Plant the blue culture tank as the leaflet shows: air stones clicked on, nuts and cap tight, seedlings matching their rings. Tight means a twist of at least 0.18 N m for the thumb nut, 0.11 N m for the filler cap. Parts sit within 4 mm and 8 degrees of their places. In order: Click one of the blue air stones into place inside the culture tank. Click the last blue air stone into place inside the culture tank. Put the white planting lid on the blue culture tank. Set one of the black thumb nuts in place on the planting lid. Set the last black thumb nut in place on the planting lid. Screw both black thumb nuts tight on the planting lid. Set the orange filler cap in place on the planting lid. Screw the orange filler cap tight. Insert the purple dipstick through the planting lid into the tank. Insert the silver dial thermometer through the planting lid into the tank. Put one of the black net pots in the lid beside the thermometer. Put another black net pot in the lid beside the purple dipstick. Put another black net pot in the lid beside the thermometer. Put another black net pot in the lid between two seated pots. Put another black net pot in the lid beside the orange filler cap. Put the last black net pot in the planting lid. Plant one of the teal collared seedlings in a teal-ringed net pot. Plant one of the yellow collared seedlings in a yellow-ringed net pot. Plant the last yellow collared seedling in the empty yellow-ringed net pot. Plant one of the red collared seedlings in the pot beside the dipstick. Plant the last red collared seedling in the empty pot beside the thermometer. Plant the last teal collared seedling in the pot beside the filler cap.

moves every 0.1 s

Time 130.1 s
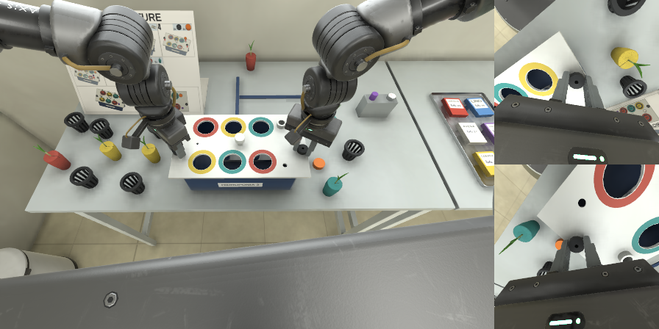C560 R530626330500600500419500559025e582526334 L447627330500600499436501576027e393531318

R500500500500561500500 L500499500500561500500
R500500500500561500500 L500499499500560500500e502491499
R500500500500561500500e500500500 L500499499500560499500
R500500500500561500500 L500499499500560499500
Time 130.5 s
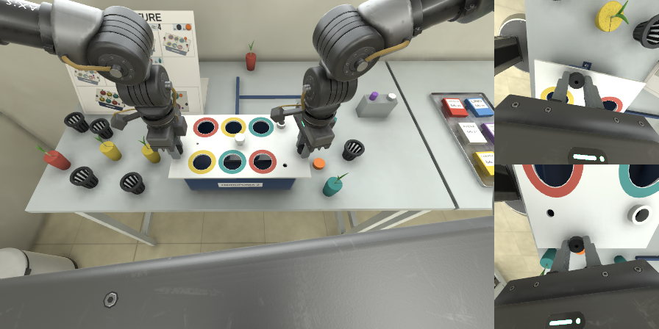C560 R530626330500600500488500599025e583527334 L447627330500600500511500599027e395529318

R500500500500561500500 L500499499500561500500
R500500500500560500500 L500499499500561500500e504492499
R500500500500561500500 L500499499499561500500
R500500500500561500500e500500500 L500499499499560500500
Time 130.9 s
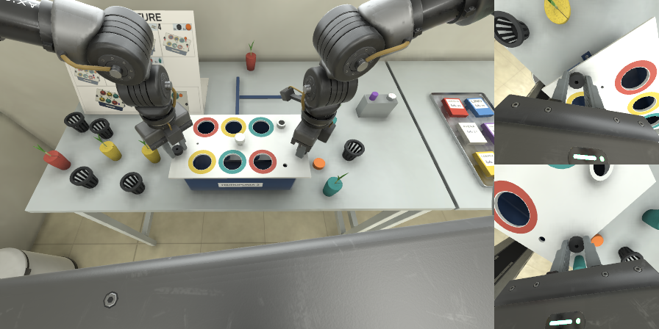C560 R530626330500600500564500576025e583528334 L447626331500600500580500560027e396526318

R500500500500561500500 L500499498499560500500
R500500500500561500500 L499499498499561500500
R500500500500561500500 L499499498499560500500e504491499
R500500500500561500500 L499499498499560500500
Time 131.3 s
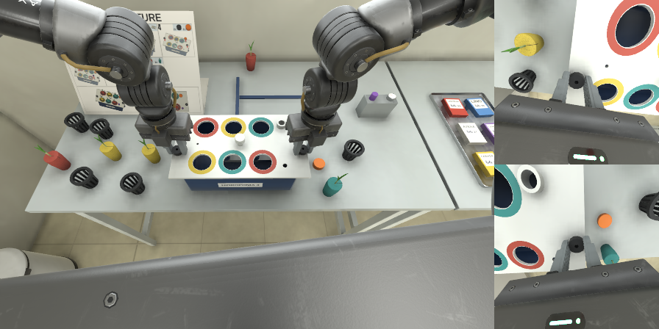C560 R530627330500600500600500505025e584529334 L447627330500600500599500483027e397524317

R500500500500560500500e500500500 L499499498500560500500
R500500500500560500500 L499499498500560500500
R500500500500561500500 L499499498499560500500e503490498
R500500500500561500500 L499499498499560500500
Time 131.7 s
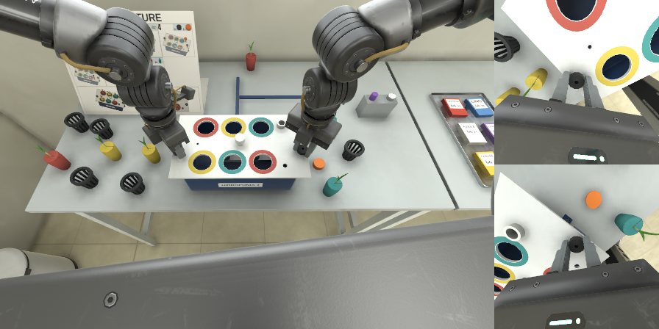C560 R530627330500600500572500430025e584529334 L447627330500600500556500417027e399521317

R500500500500561500500 L499499499499561500500
R501500500500561500500e501501500 L498499499499560500500e505492499
R501500500500561500500 L498499499499560500500
R501500500500561500500 L498500499500561500500e498501500
